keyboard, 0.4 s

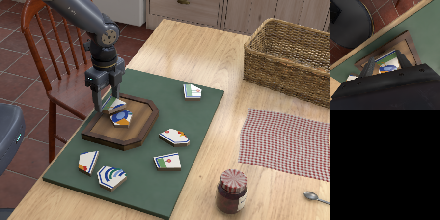R -136 783 999, 0 100 0, 58 0 81, 62. Base. Camera 849, 2 63 78, 100 -3 0

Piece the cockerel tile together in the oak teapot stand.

> f6 q1 x6
